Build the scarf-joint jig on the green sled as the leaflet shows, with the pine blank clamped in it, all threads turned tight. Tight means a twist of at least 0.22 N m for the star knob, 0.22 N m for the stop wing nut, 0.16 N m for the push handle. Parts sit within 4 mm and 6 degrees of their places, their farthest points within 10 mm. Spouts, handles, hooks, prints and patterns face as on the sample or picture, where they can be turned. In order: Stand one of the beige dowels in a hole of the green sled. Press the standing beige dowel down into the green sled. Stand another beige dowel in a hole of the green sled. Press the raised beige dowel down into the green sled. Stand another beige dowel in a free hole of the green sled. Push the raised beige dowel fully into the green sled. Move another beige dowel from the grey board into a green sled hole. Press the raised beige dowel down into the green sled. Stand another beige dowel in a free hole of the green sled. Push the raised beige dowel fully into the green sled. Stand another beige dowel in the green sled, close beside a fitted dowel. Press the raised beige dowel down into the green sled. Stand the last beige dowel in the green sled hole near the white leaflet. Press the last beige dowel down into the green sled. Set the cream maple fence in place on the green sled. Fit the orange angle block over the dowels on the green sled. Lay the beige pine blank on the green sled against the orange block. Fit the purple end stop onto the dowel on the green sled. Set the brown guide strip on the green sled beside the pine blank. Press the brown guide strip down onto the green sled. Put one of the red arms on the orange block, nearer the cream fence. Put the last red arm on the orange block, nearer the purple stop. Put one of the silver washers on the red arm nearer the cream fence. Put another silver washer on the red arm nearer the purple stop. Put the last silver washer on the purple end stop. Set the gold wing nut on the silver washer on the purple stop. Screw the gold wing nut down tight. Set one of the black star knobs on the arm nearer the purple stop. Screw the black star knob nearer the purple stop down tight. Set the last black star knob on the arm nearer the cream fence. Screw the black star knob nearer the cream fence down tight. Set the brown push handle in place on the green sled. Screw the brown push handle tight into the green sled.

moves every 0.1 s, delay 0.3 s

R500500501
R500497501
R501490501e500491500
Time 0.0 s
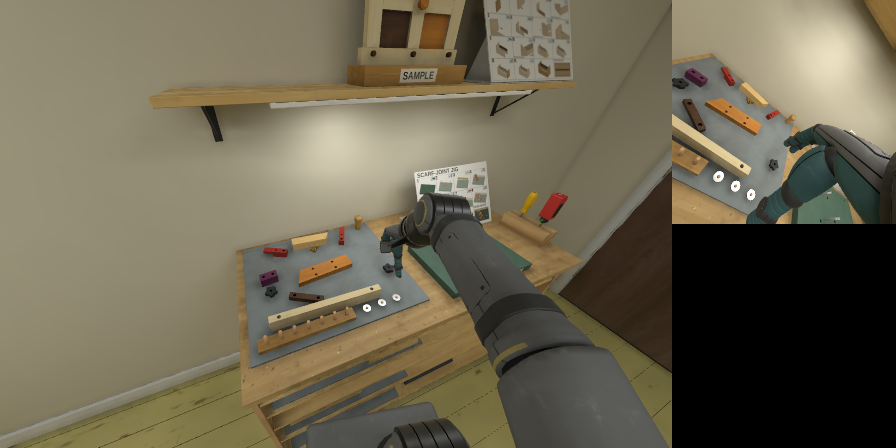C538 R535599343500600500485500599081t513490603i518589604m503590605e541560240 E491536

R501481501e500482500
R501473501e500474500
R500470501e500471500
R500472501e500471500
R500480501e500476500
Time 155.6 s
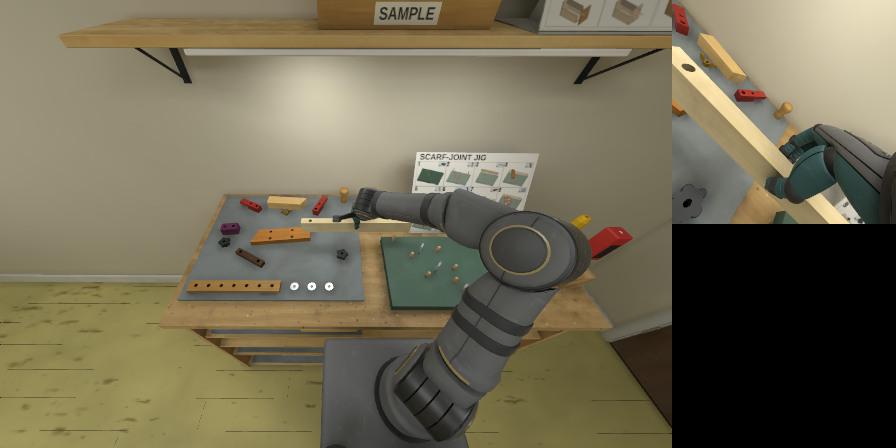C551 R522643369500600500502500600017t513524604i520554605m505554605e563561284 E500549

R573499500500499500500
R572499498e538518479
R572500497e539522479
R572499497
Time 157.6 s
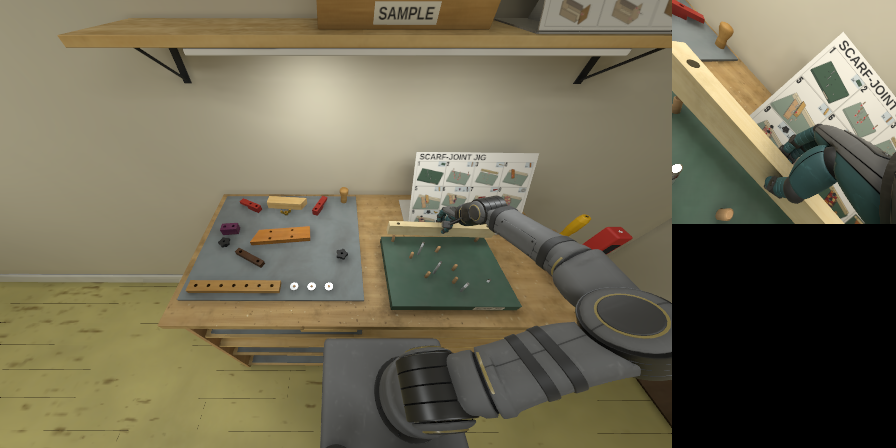C551 R593649368500600500501500600017t514524604i520554605m506554605e596581267 E500549

R499499500
hold
hold
hold
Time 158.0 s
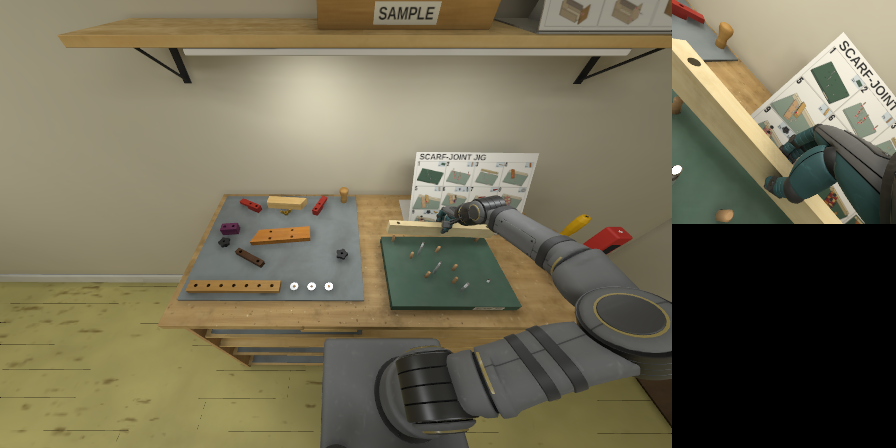C551 R593649368500600500501500600017t514524604i520554605m506554605e596581267 E500549

hold
hold
Rt501516495m499493497
hold
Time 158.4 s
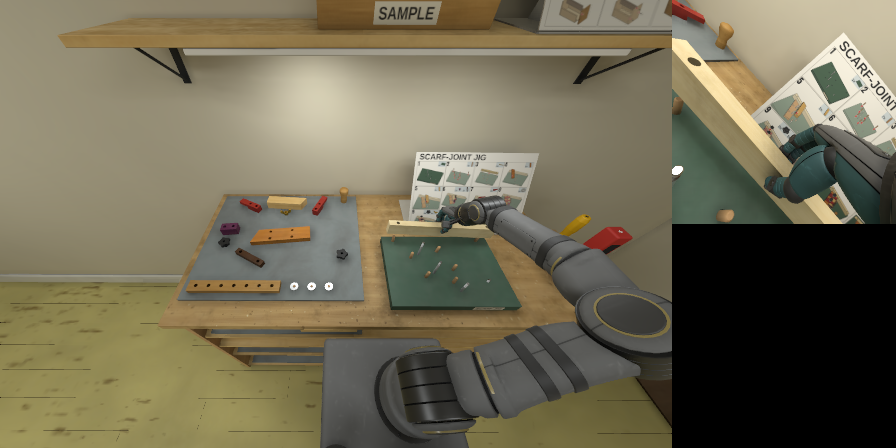C551 R592649368500600500501500600017t514524604i520554605m506554605e596581267 E500549

hold
R499500500501498499500
R499500501502497497500
hold
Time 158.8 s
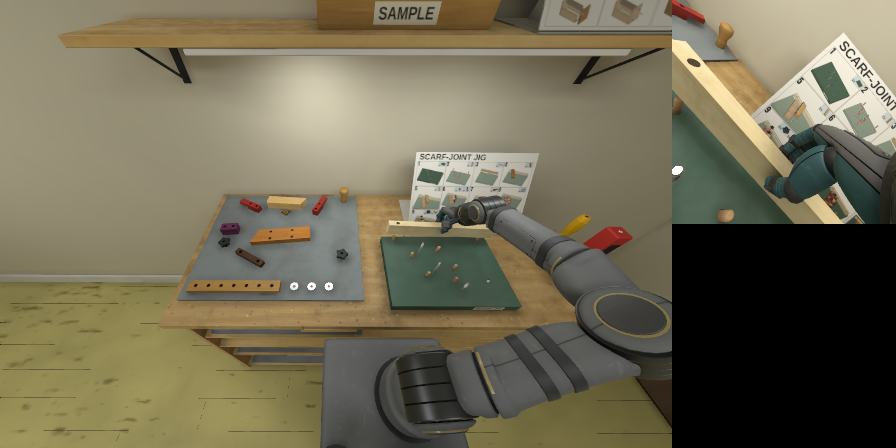C551 R592649368500600500501500600017t514524604i520554605m505554605e596581267 E500549

hold
R500500500
hold
hold
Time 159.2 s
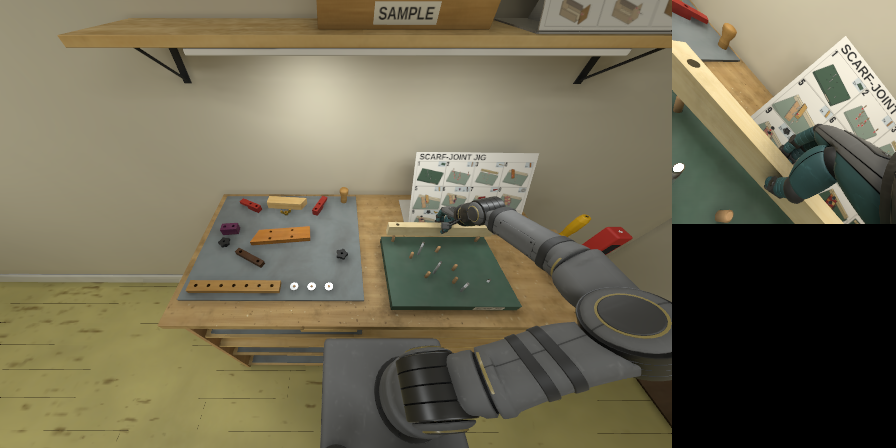C551 R592649369502600501499499600017t514524604i520554605m505553605e596581267 E500549

hold
hold
hold
hold
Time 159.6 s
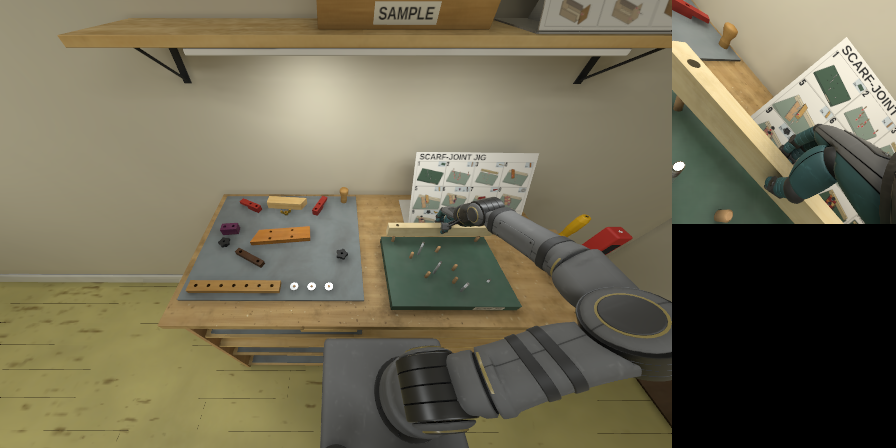C551 R592650369503600502499498600017t514524604i520554605m505553605e595581266 E500549

hold
hold
R500503500
R500506500499500501500
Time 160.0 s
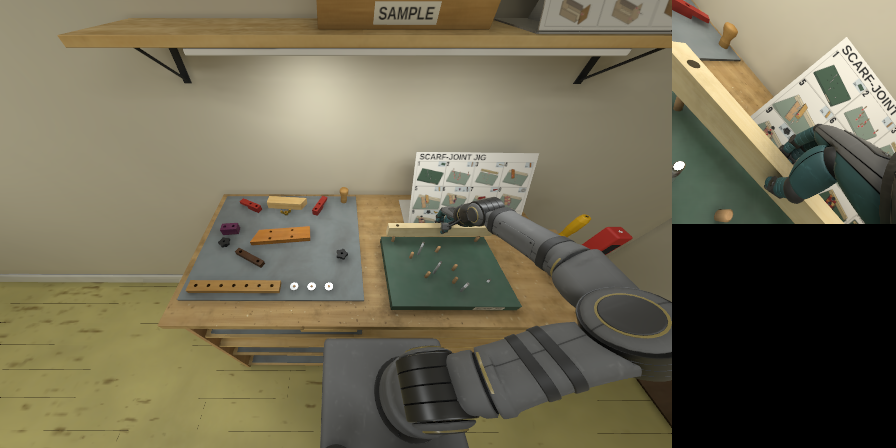C551 R592650368503600502499498600017t514524604i520554605m505553605e595581266 E500549

R500507501t500516495i499492498
R500506501
R499504501
R499503500
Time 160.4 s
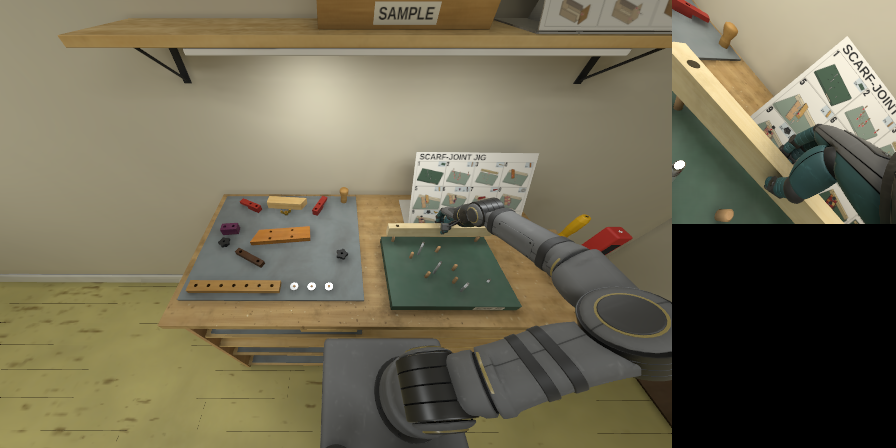C551 R592651368503600501499499600017t514524604i520554605m505553605e596581267 E500549

R500503500
R500503500
R500503500
R500503500
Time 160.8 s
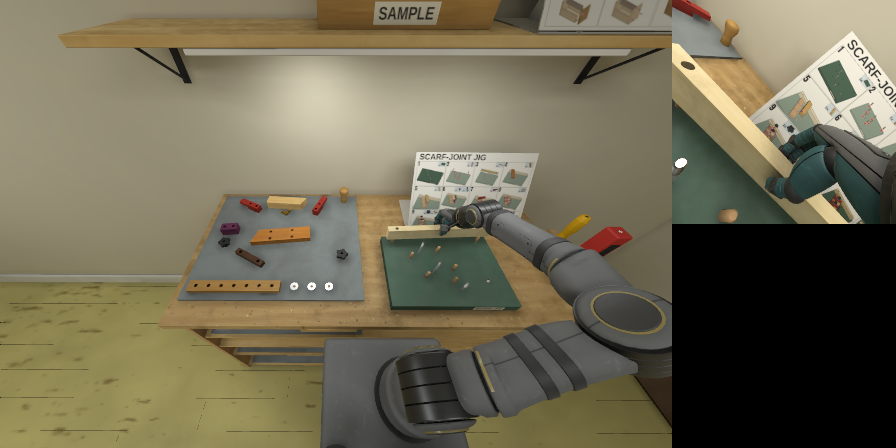C551 R592652369502600501499499600017t513524604i521553605m505554605e596582267 E500549

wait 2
R500498500
R500494500
R500490501
R500488501
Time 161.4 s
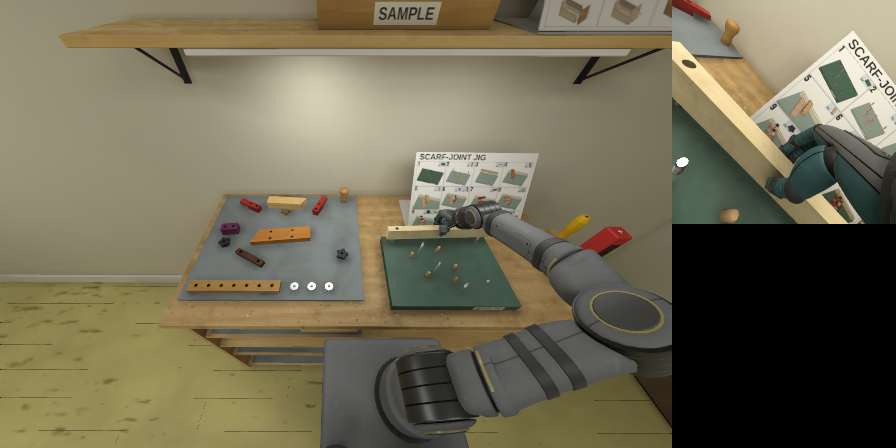C551 R592653369502600501499499600017t513524604i521553605m505554605e596582268 E500549

R500490501
hold
hold
R500498500
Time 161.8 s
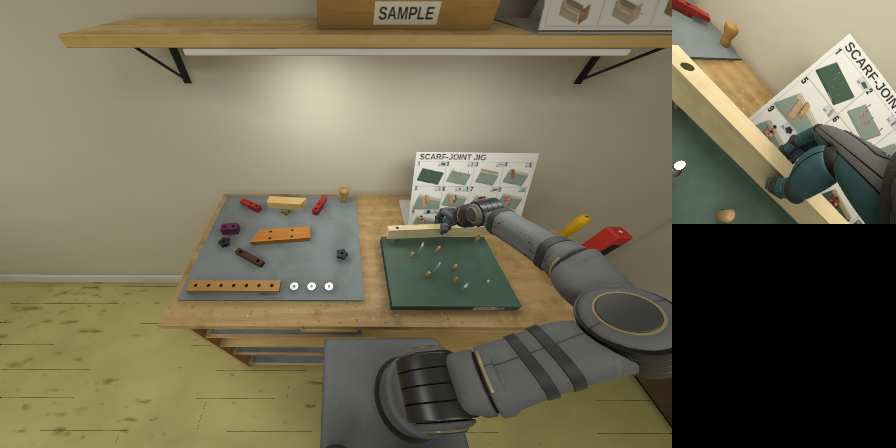C551 R592650369502600501499499600017t513524604i521553605m505554605e596581267 E500549

hold
hold
hold
Rt502516495
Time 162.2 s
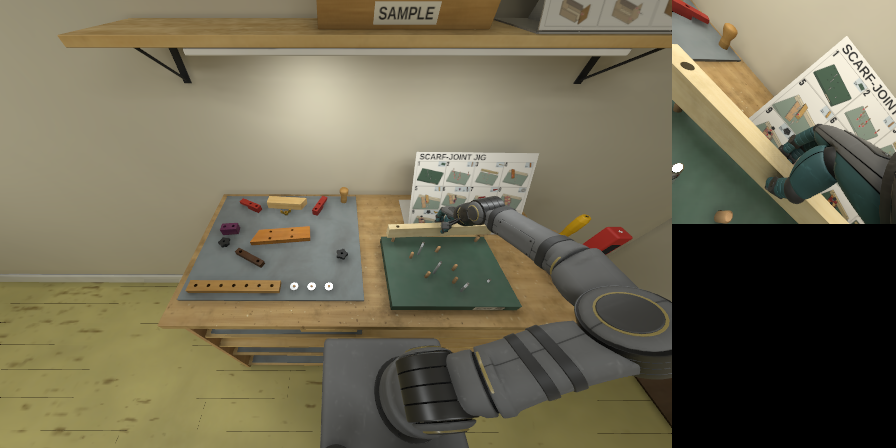C551 R592650369502600501499499600017t513524604i521553605m505554605e595581267 E500549

hold
hold
hold
R499501500500502500500
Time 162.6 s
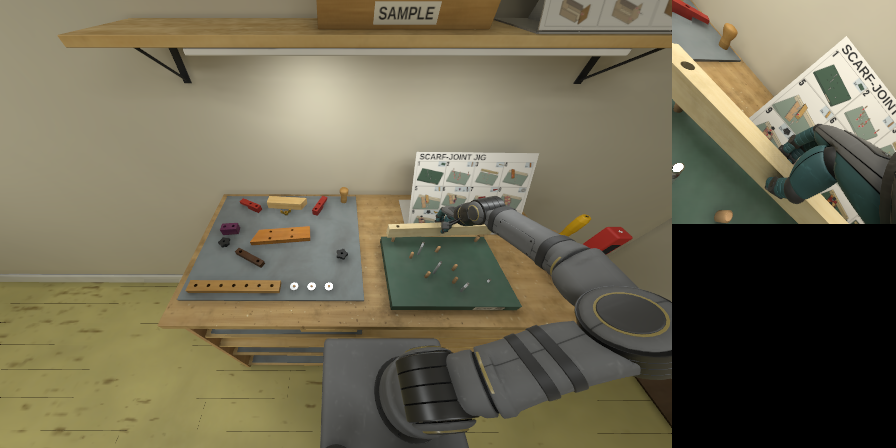C551 R592649369502600501499499600017t513524604i521553605m505554605e595581267 E500549

R499503499501504501500
R499504499
R500505500
R500505500
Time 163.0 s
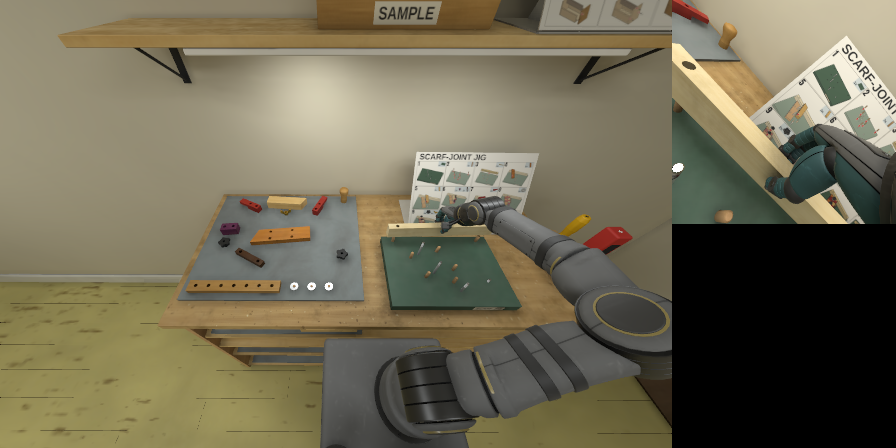C551 R592650369502600501499499600017t513524604i521553605m505554605e595581267 E500549

R500505500
R500504500
R500503500
R500503500
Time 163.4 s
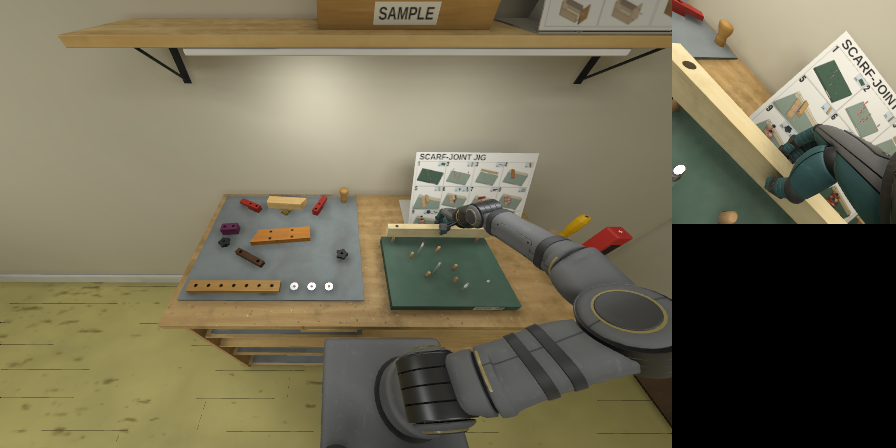C551 R592652368501600502502498600017t513524604i521554605m505554605e595580267 E500549

R500503500
hold
R500502501
hold
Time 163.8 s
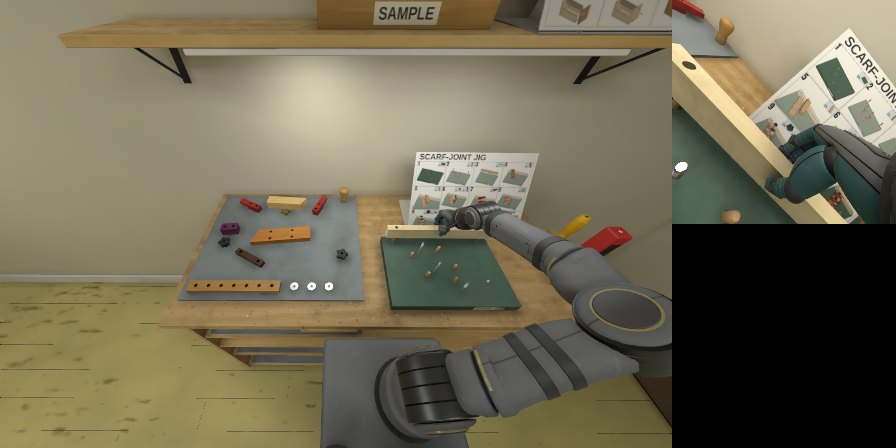C551 R592653368501600502502498600017t513524604i521554605m505554605e595580267 E500549

hold
R500499500
hold
hold
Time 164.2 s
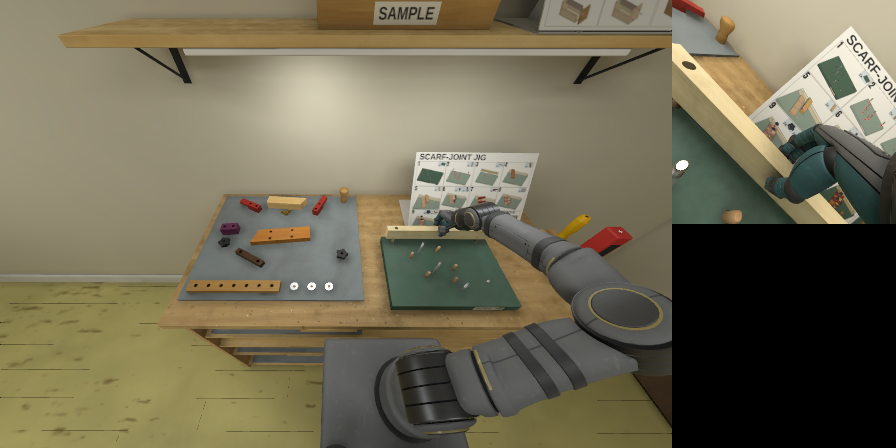C551 R592654369501600502502498600017t513524604i521553605m505554605e595581268 E500549

R500503500t503518494i498490497m500492497
R500507500t503520493m499491496
R500511500t503522492i498488496m499490495
R500513500
R500512500m500490496e503505503
R500511501
R500509501
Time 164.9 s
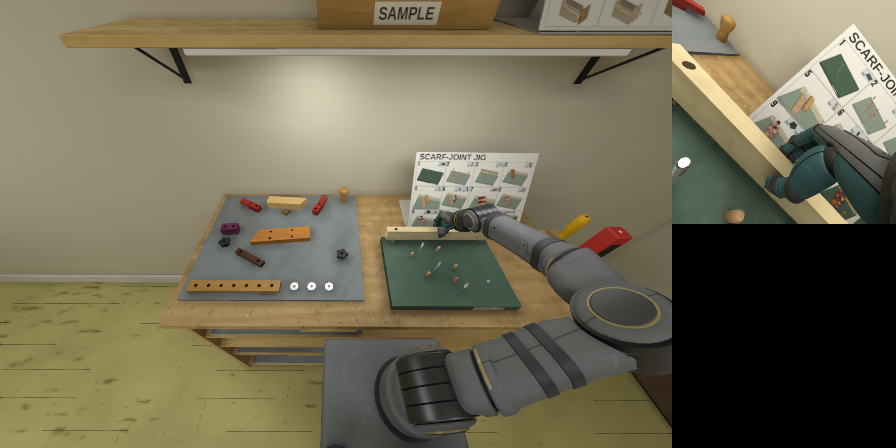C551 R592655368501600502502498600017t513524604i520553605m505554605e595581268 E500549

R500507501
R500506500
R500504500
hold
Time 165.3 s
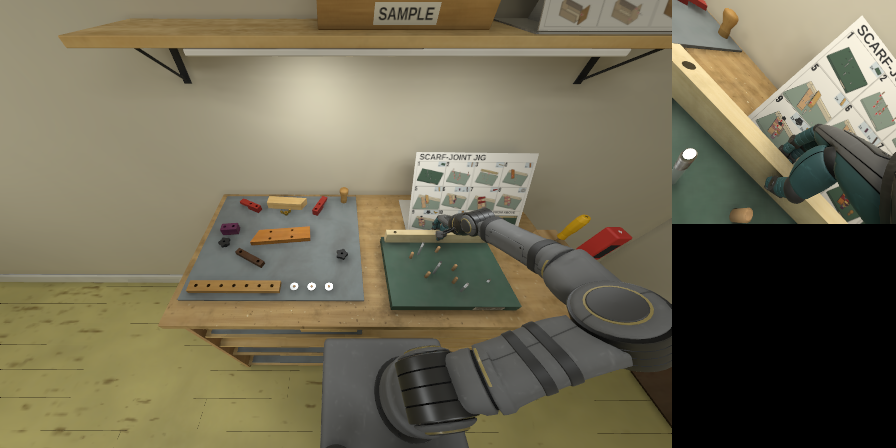C551 R592659369501600502502498600017t513524604i521553605m506554605e596582269 E500549

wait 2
R500501500t501511497i499494498m499495498
R500500500t499500500i500499500m500499500
R500499500t500499500i500501500m500501500
Rt500499500i500502500m500502500
R500498500t500498500i500502500m500502500
R500496500t500498500i500503500m500503500
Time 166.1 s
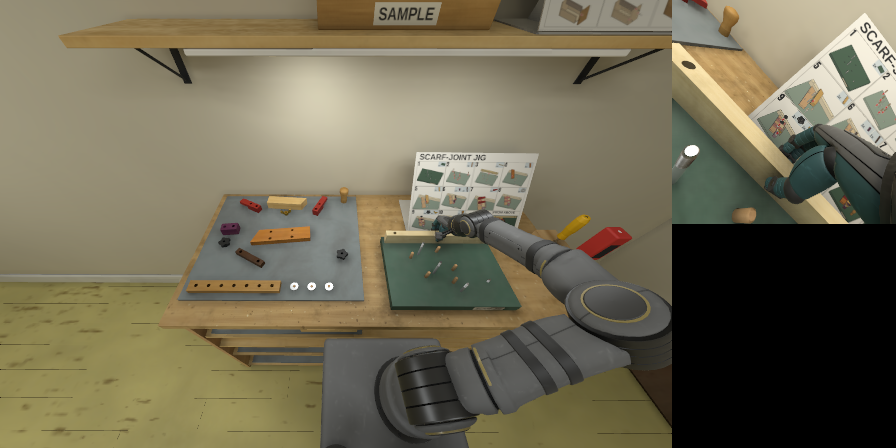C551 R592660369501600502502498600019t513523604i521554606m506554605e596583270 E500549

R500490500t500493500i500507500m500507500
R500484500t500495500m500506500
R500481500i499505500
R500482501
R500488501
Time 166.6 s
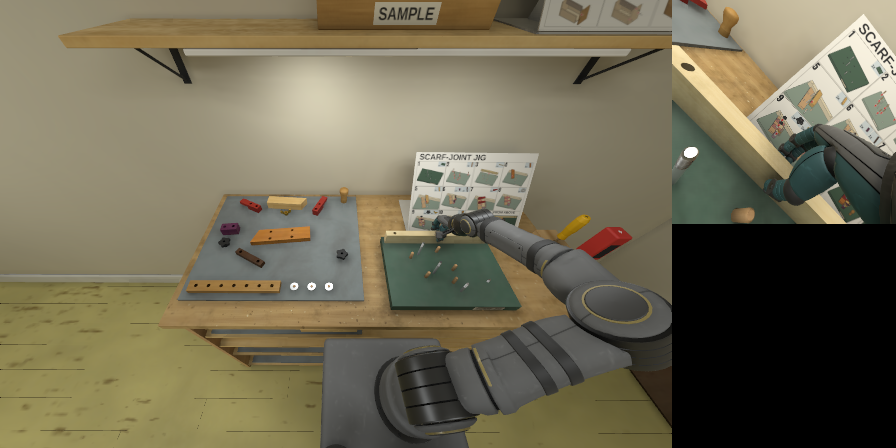C551 R592659368501600502502498600026t513520604i521558606m506558605e596582269 E500549

R500493501
hold
R500499500
hold
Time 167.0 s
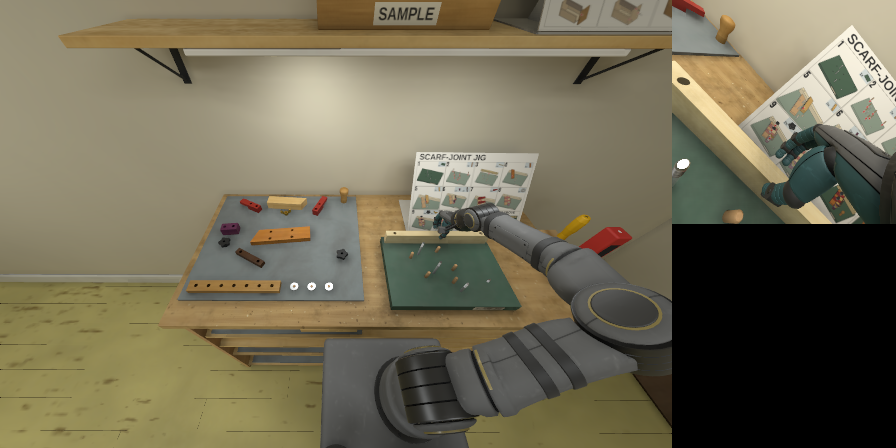C551 R592654369501600502502498600034t513516604i520563606m506562605e595581268 E500549

hold
R500494500t500495500i500505500m500505500
R500488500t500489500i500510500m500511500
R500483500t500484500i500515500m500516500
R500484500t500485500i500514500m500514500
R500489501m500509500
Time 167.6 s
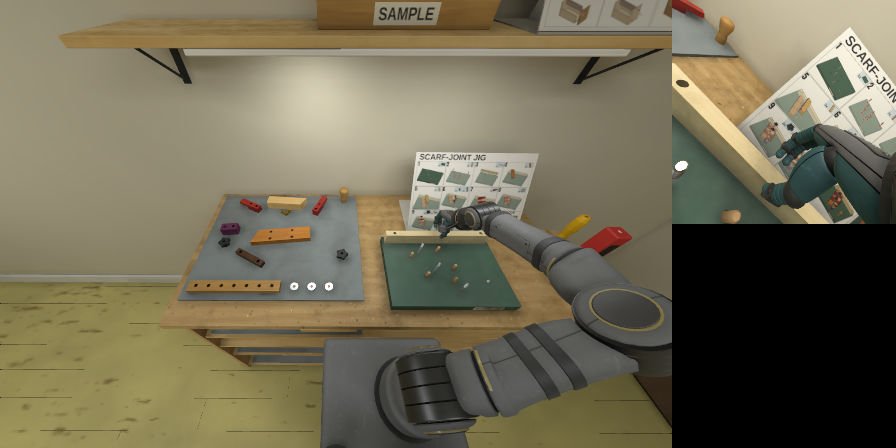C551 R592653368501600502502498600035t513516604i520564606m506563605e595581268 E500549

hold
hold
hold
hold
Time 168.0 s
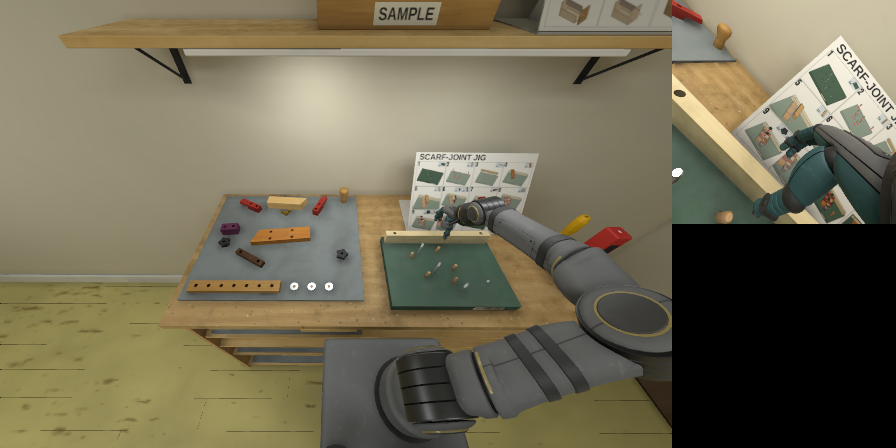C551 R592648368501600502502498600068t513499605i520580606m506579606e594579266 E500549

B500503500
B501510500
B502515500
B501512500
hold
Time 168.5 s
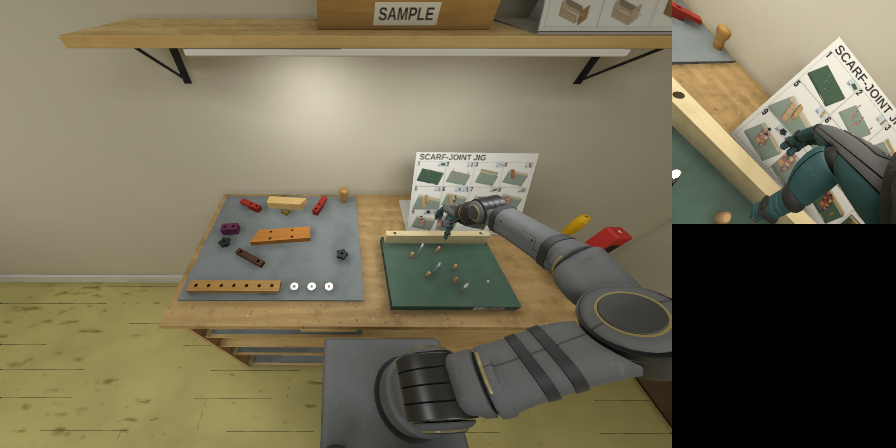C551 R592648369501600502502498600071t513497604i520581606m506581606e594579266 E500549

B500501500
B500501500
B500503500
B500504500
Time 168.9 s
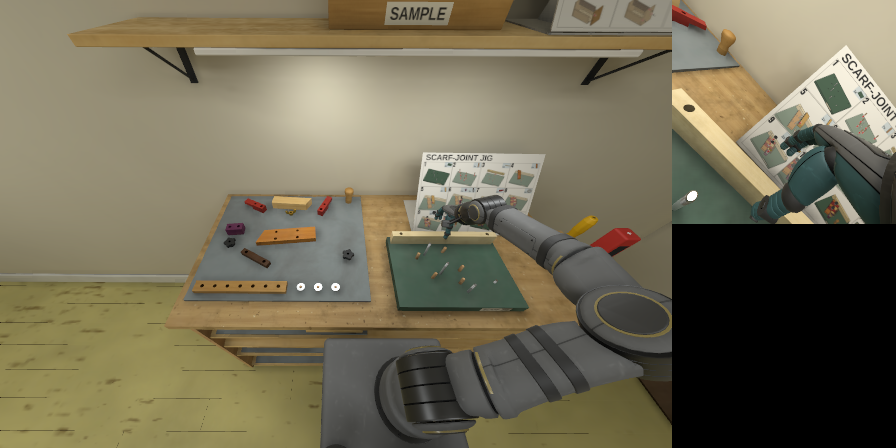C551 R593648368501600502502498600071t513497604i520581606m506581606e595579266 E500549

B501505500
B501506500
B501507500
B501508500
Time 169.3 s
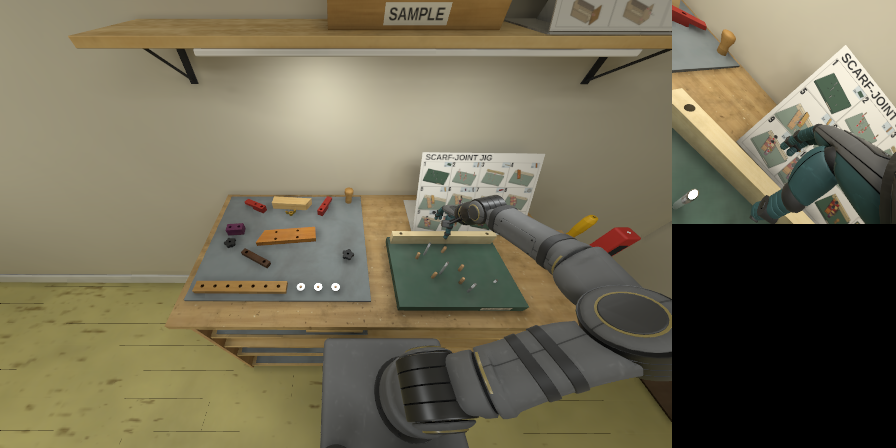C551 R592648369501600502502498600071t513497604i520581606m506581606e594579266 E500549

B501508500
B501509500
B501509500
B501510500
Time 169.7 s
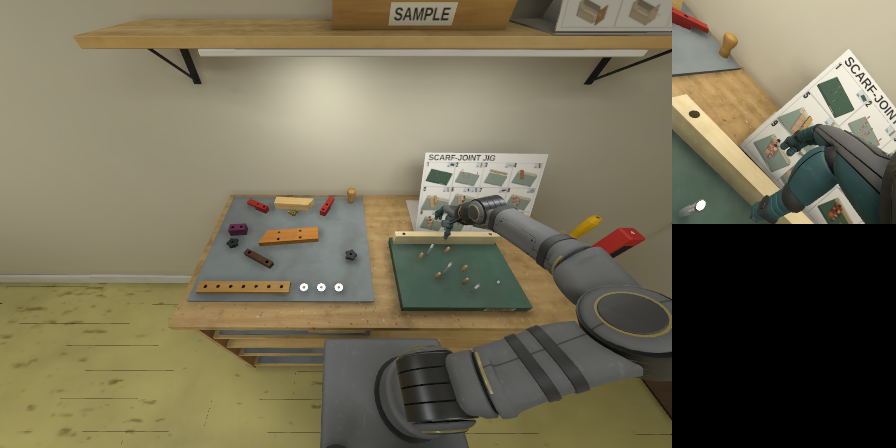C551 R592648369501600502502498600071t513497604i520581606m506581606e594579266 E500549

B501511500
B501511500
B501511500
B501511500
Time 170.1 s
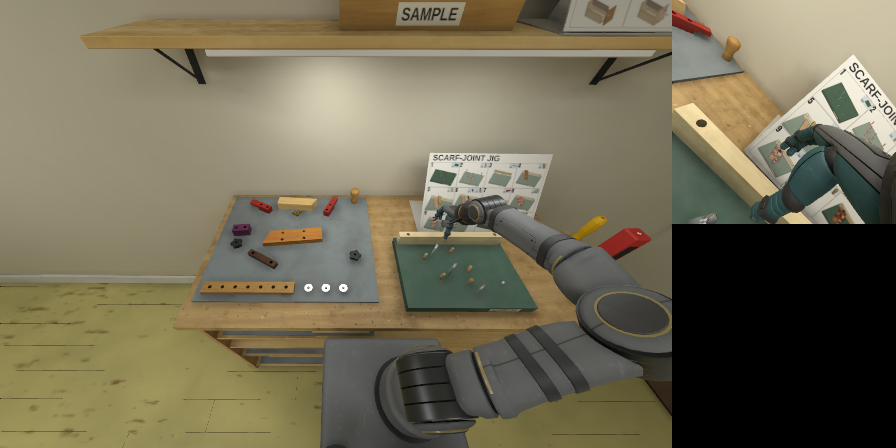C551 R592648369501600502502498600071t513497604i520581606m506581606e594579266 E500549

B501512500
B501512500
B501512500
B501511500
